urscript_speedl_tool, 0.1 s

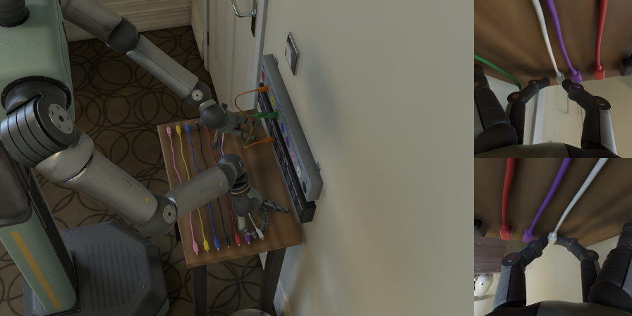R 125 1533 817, 39 82 -42, 73 0 68, 12, tips 0 -17 145, 23 102 129, 0 13 147, -23 100 131. L 24 1529 1221, 18 82 55, -95 -1 32, 19, tips 0 24 144, 23 -103 129, 0 -13 147, -23 -103 129. Base. Camera 1551, 3 82 58, 100 -4 0

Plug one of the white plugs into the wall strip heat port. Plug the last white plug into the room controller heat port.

speedl(in_tool([0.000, 0.000, 0.000, 0.00, 0.00, 0.00]), a=5) # right
rq_move(255) # right
set_thumb([0.000, 0.042, -0.022]) # right
set_index([0.000, 0.000, 0.000]) # right
set_middle([0.000, -0.074, -0.038]) # right
set_ring([0.000, 0.000, 0.000]) # right
speedl(in_tool([0.000, 0.000, 0.000, 0.00, 0.00, 0.00]), a=5) # left
rq_move(223) # left
set_thumb([0.000, 0.000, 0.000]) # left
set_index([0.000, 0.000, 0.000]) # left
set_middle([0.000, 0.013, 0.000]) # left
set_ring([0.000, 0.000, 0.000]) # left
set_base([0.000, 0.000, 0.00])
